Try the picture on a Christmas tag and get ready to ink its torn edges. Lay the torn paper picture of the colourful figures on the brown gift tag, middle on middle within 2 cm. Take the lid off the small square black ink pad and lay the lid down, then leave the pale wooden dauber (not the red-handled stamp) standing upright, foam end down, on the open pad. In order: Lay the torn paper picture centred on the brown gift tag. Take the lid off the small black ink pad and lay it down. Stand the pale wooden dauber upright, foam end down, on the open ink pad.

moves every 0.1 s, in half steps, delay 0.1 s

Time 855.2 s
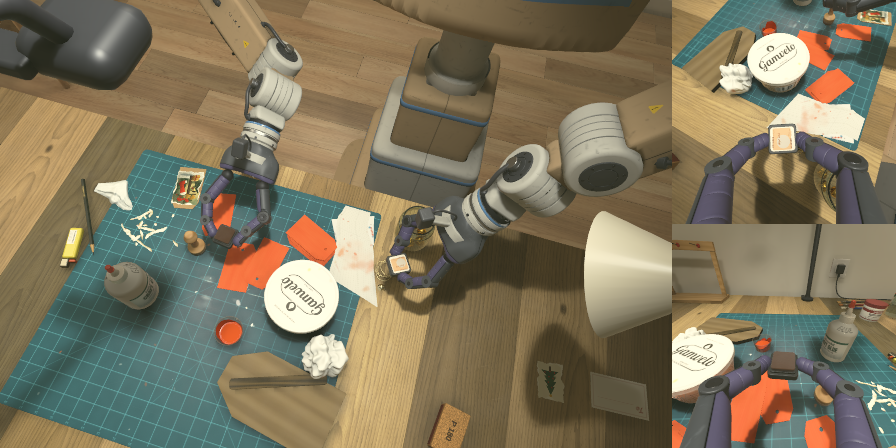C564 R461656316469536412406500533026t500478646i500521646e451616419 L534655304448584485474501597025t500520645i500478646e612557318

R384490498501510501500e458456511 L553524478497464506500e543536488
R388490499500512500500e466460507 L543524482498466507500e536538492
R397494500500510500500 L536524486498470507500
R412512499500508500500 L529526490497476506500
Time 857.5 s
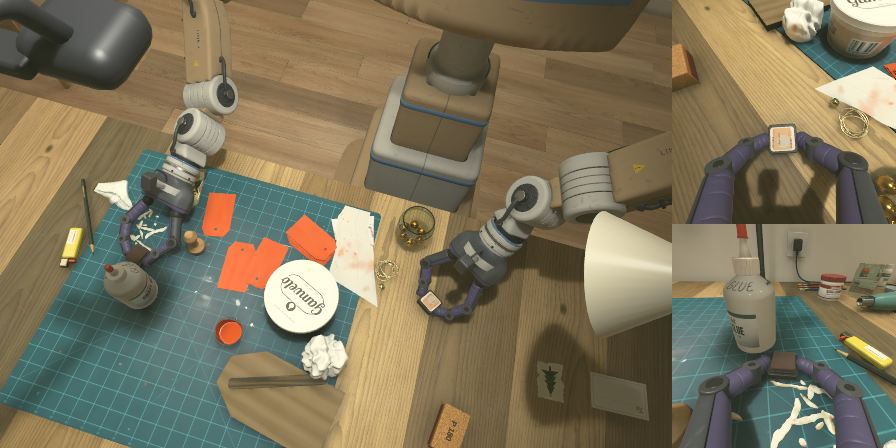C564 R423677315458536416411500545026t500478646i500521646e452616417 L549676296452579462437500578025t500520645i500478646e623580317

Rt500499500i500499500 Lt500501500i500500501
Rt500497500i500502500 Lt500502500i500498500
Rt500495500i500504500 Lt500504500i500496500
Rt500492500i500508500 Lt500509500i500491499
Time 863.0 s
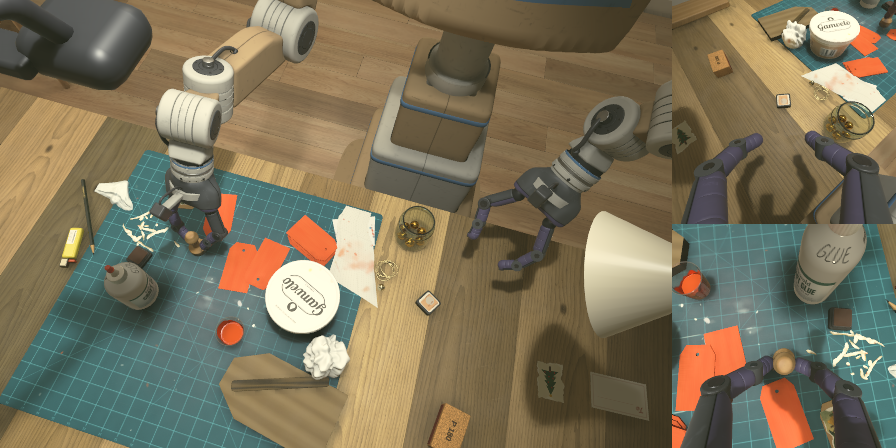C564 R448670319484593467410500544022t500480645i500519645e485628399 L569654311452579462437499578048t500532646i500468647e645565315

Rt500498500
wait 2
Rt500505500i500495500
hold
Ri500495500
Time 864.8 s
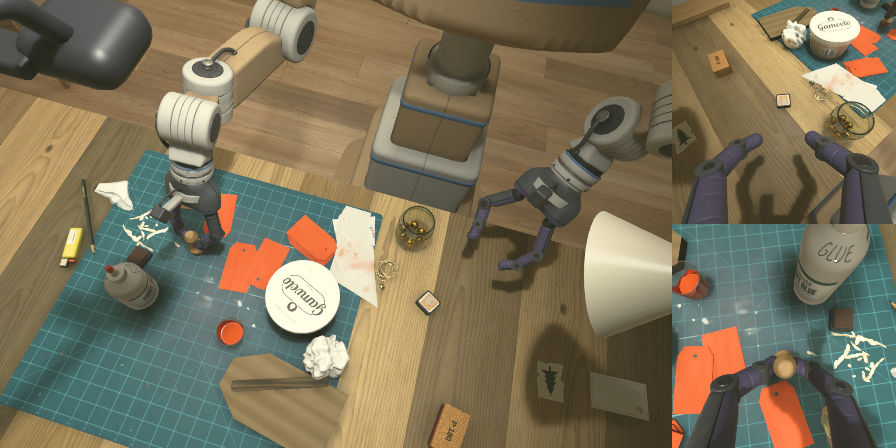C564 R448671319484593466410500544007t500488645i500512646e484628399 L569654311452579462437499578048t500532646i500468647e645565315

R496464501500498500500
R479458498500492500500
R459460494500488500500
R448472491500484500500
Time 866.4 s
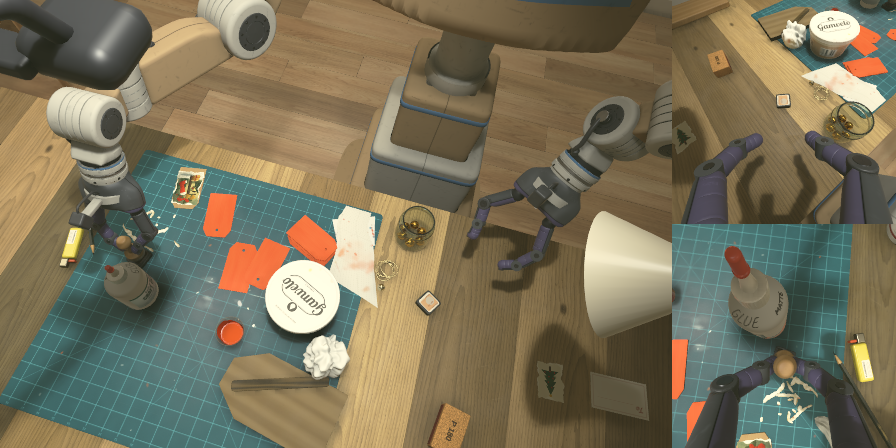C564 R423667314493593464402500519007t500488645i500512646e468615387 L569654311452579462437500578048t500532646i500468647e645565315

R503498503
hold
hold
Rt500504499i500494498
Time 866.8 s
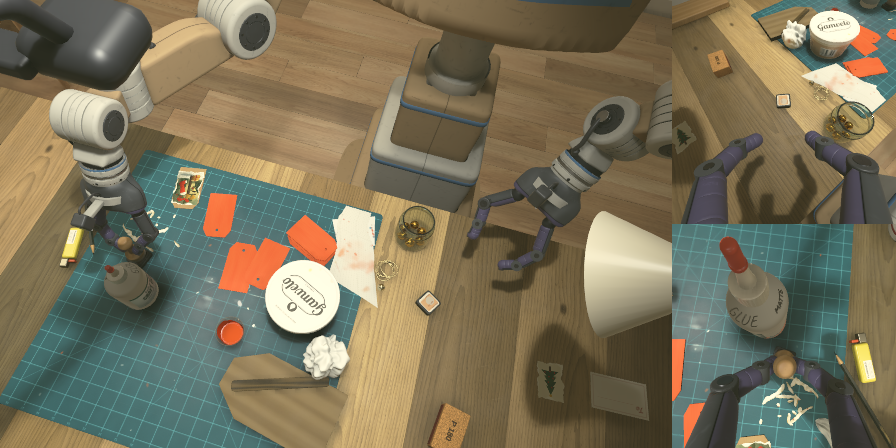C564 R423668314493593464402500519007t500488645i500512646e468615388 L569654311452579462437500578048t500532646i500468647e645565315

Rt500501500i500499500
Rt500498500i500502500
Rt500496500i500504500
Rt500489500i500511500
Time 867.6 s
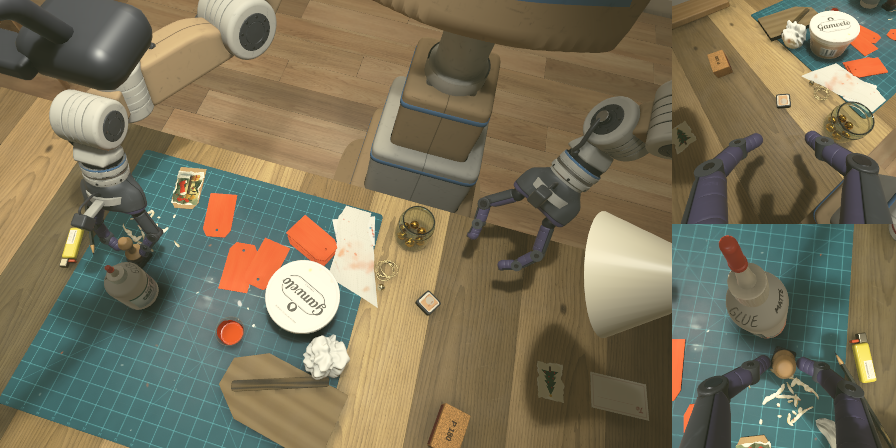C564 R423668314493593464402500519032t500475646i500523646e468615388 L569654311452579462437500578048t500532646i500468647e645565315

hold
R504488504
R505472512
R508450520
R511432530
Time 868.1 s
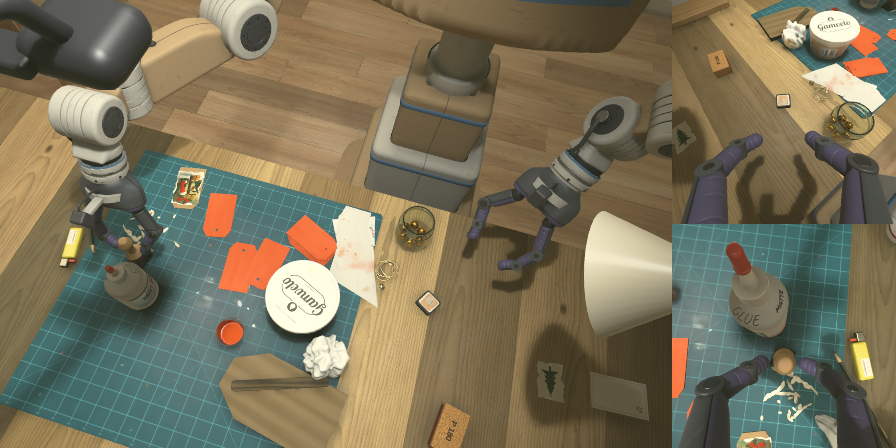C564 R423665315493593464402500519034t500474646i500525646e469616388 L569654311452579462437500578048t500532646i500468647e645565315

R521430543
R533440557
R540452561
R537462555
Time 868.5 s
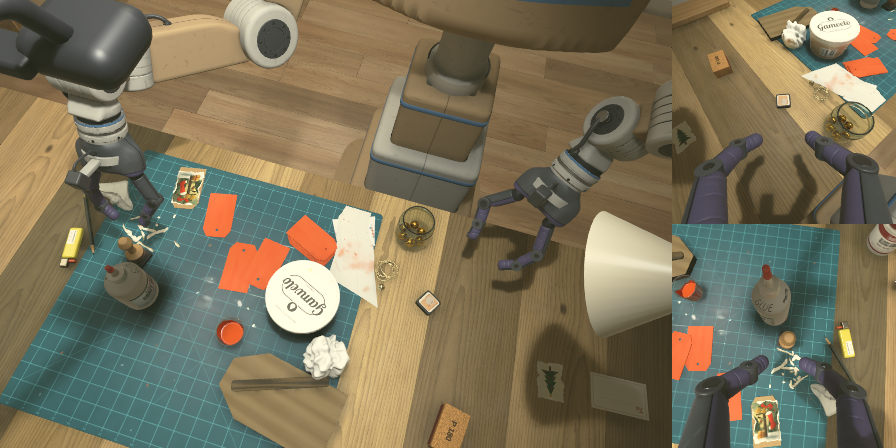C564 R427653323492593463402500519034t500474646i500525646e479618385 L569654311452579462437500578048t500532646i500468647e645565315

R531472545
R523480534e530496486
R516486523
hold
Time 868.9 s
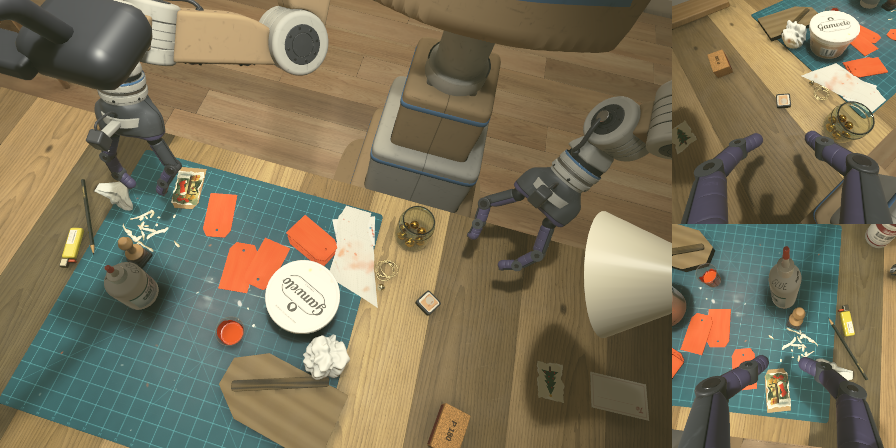C564 R433647333492593463402500519034t500474646i500525646e489619382 L569654311452579462437500578048t500532646i500468647e645565315

hold
hold
hold
hold
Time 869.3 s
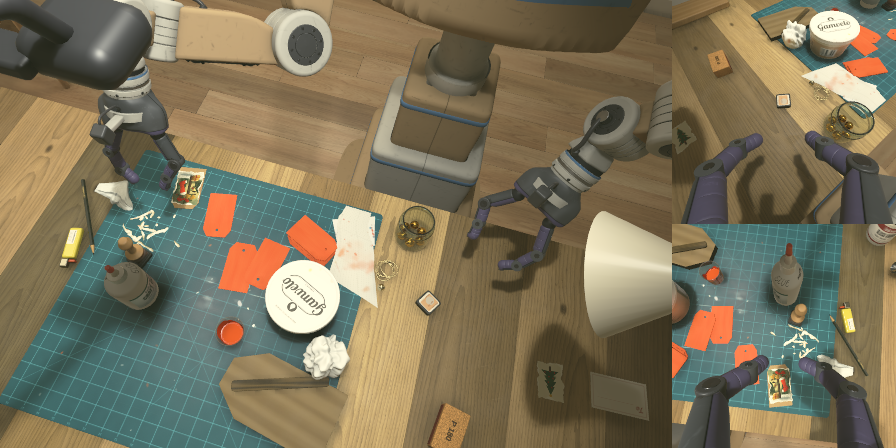C564 R434646334493593464402500519034t500474646i500525646e490619381 L569654311452579462437499578048t500532646i500468647e645565315

hold
hold
hold
hold
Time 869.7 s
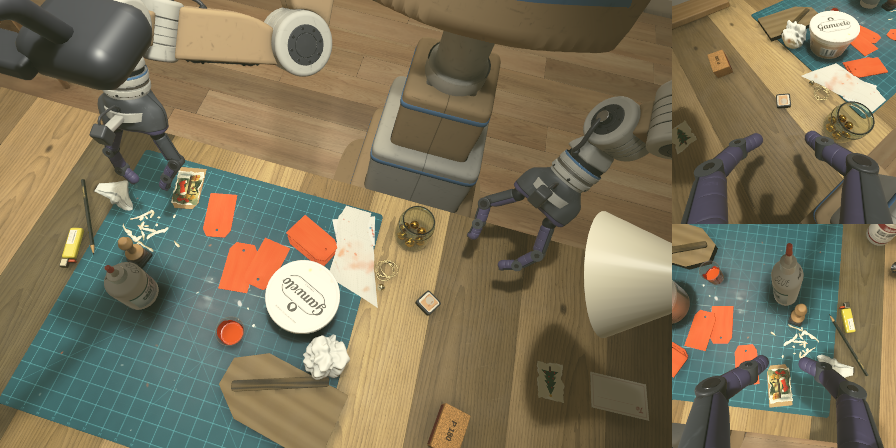C564 R434646334493593464402500519034t500474646i500525646e490619381 L569654311452579462437499578048t500532646i500468647e645565315

hold
hold
hold
hold
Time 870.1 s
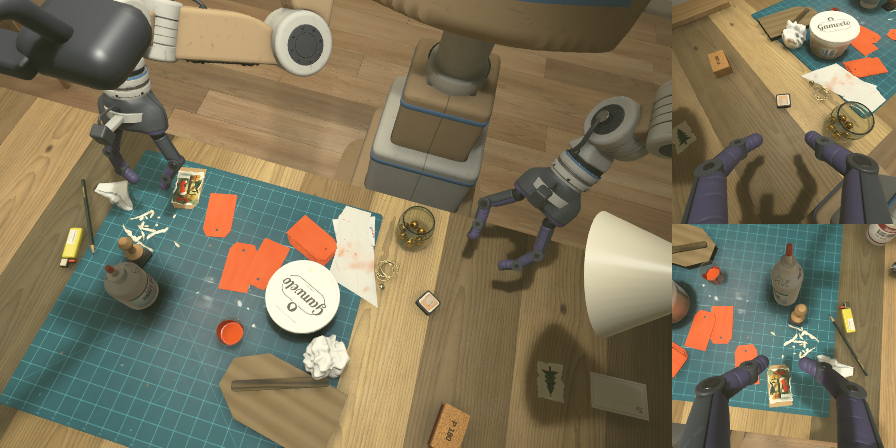C564 R434646334493593464402500519034t500474646i500525646e490619381 L569654311452579462437499578048t500532646i500468647e645565315

done
